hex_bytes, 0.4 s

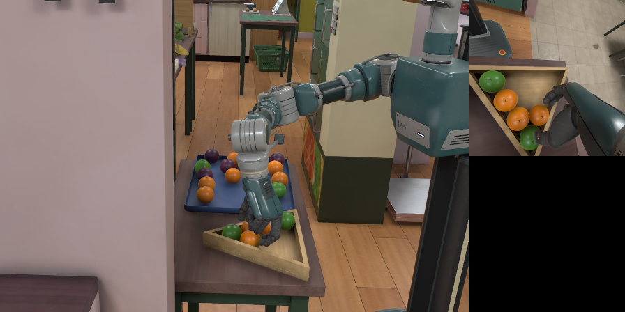R 63 588 1036, -33 90 29, 69 44 -57, 56, tips 15 12 124, 24 81 125, 6 85 125, -10 40 65, -22 40 58. Camera 1419, 1 37 93, 100 -3 0

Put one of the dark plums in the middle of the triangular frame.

9AA4C574C78C7F57C77018008118008008008008077E97F680180180F8077F181A
